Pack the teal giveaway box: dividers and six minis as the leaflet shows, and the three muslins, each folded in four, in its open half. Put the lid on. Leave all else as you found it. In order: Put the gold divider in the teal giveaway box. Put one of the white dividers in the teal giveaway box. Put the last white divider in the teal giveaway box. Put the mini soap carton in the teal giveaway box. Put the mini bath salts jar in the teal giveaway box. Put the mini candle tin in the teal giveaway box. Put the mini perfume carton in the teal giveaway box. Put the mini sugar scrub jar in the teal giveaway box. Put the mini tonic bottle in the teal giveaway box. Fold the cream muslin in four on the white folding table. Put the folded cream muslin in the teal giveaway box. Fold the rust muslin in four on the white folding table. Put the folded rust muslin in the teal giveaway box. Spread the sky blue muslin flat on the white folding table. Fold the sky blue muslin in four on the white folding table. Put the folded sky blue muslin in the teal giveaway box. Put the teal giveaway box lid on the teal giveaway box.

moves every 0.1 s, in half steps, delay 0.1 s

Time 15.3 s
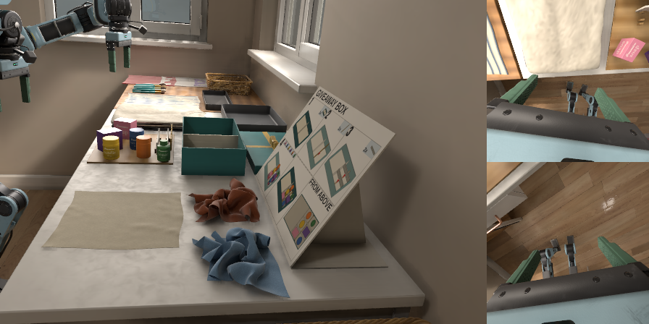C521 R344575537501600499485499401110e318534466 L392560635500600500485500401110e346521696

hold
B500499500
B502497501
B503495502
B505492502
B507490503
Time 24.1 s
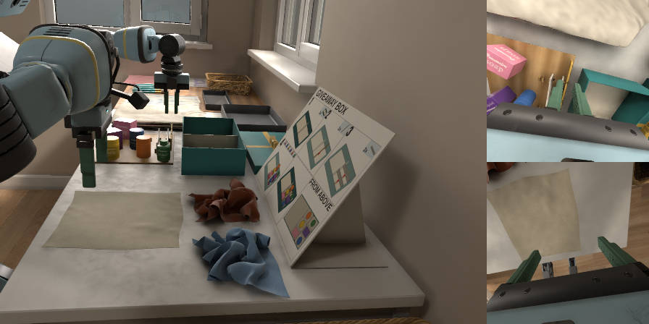C521 R437575431501600499513499401110e432534356 L446586592500600500599500514019e369537602

L500514500
L500528503
L500540503
L500546503501500499500
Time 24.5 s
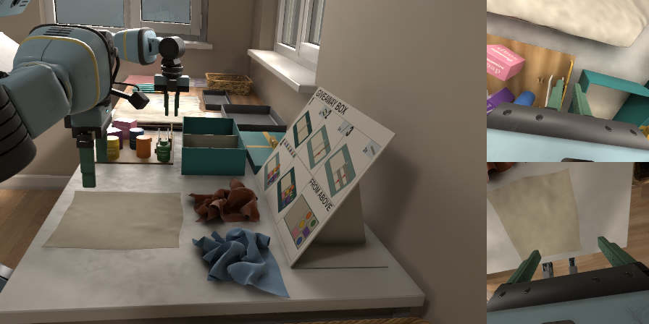C521 R437575431501600499513499401110e432534356 L446589592500600500599500514019e369538602

L500548503
L499548501
L499544501
L500532503
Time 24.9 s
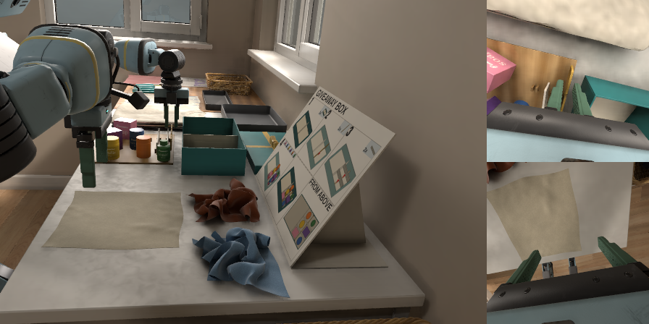C521 R437575431501600499513499401110e432534356 L446600593500600500599500514019e369541602

L501520501e503498497
L500510500
hold
hold
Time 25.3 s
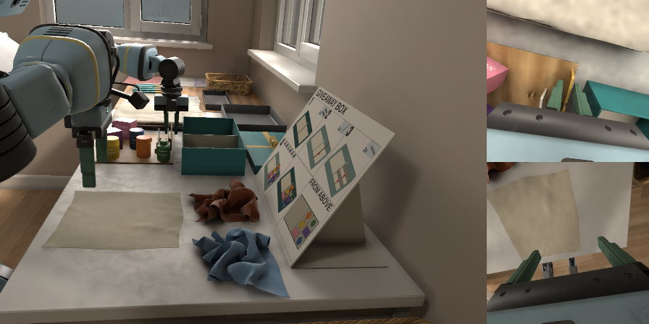C521 R437575431501600499513499401110e432534356 L446604593500600500599500514019e369542602

hold
L500500500500500500481
hold
hold
hold
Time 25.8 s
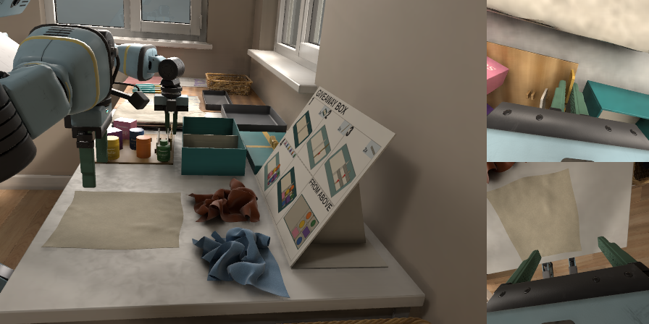C521 R437575431501600499513499401110e432534356 L446605593500600500599500514004e369542602

hold
hold
L500492500
L500482500
L500468500
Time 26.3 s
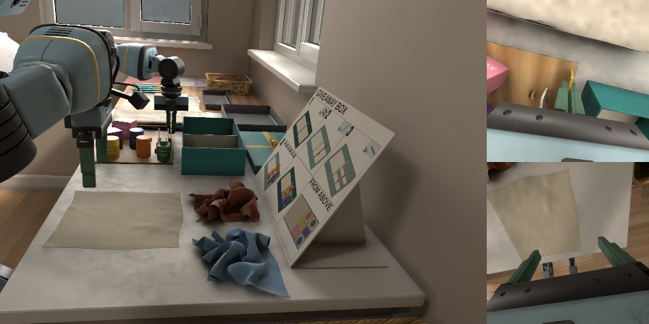C521 R437575431501600499513499401110e432534356 L446603593500600500599500514003e369542602

L500456500
L504444499
L509436497
L513436493
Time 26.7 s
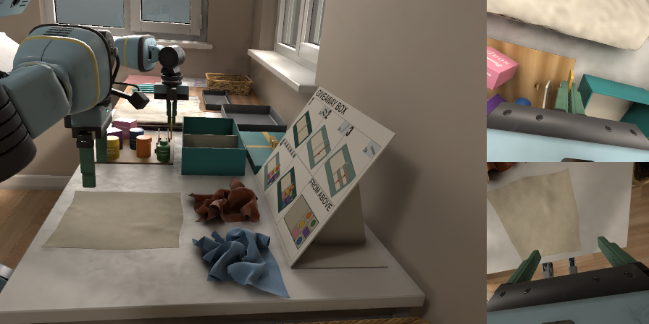C521 R437575431501600499513499401110e432534356 L446595593501600500599499514003e369540602

L516440490500502500500
L522452485501512501500e526476486
L527464479500522500500e531474484
L532482472500530500500
